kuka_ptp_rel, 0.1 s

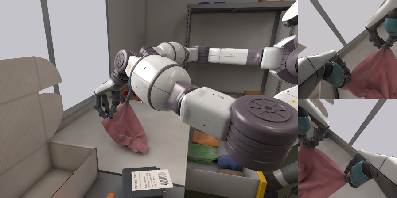R joints 121 24 -88 84 59 -69 57, 897 33 964, 1 0 -100, 99 15 1, 0, tips 23 52 151, 29 73 155, 6 68 153. L joints 107 45 -67 89 61 -70 32, 900 228 964, 0 0 -100, -98 18 0, 0, tips 22 -50 153, 30 -62 154, 6 -65 155. Torso joints 374. Base. Camera 571 898 1273, 22 -92 -31, -97 -23 1

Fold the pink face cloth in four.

R: PTP_REL {A1 0.80, A2 0.64, A3 0.34, A4 0.53, A5 0.94, A6 -0.34, A7 -0.86}
L: PTP_REL {A1 0.87, A2 -0.30, A3 0.22, A4 0.14, A5 0.57, A6 -1.05, A7 -0.05}
SET_torso({t1 -1.1})
